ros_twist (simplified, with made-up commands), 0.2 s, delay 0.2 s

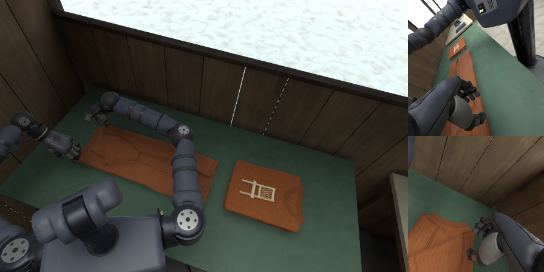R 646 68 182, 0 0 -100, 76 66 0, 35, tips 15 22 124, 21 72 125, 4 72 125, -13 73 122, -27 74 109. L 483 210 163, 0 -1 -100, 41 91 -1, 35, tips 15 -22 124, 21 -72 125, 4 -72 125, -12 -73 122, -28 -75 109. Base. Camera -151 -172 1078, 57 -19 -80, -22 -97 7

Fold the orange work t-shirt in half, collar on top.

right_twist: {linear: {x: 0.000, y: 0.000, z: 0.000}, angular: {x: 0.00, y: 0.00, z: 0.00}}
right_gripper: {position: 0.036}
right_thumb: {thumb_x: 0.000, thumb_y: 0.000, thumb_z: 0.000}
right_index: {index_x: 0.000, index_y: 0.000, index_z: 0.000}
right_middle: {middle_x: 0.000, middle_y: 0.000, middle_z: 0.000}
right_ring: {ring_x: 0.000, ring_y: 0.000, ring_z: 0.000}
right_little: {little_x: 0.000, little_y: 0.000, little_z: 0.000}
left_twist: {linear: {x: 0.000, y: 0.000, z: 0.000}, angular: {x: 0.00, y: 0.00, z: 0.00}}
left_gripper: {position: 0.035}
left_thumb: {thumb_x: 0.000, thumb_y: 0.000, thumb_z: 0.000}
left_index: {index_x: 0.000, index_y: 0.000, index_z: 0.000}
left_middle: {middle_x: 0.000, middle_y: 0.000, middle_z: 0.000}
left_ring: {ring_x: 0.000, ring_y: 0.000, ring_z: 0.000}
left_little: {little_x: 0.000, little_y: 0.000, little_z: 0.000}
cmd_vel: {linear: {x: 0.143, y: 0.000}, angular: {z: 0.01}}
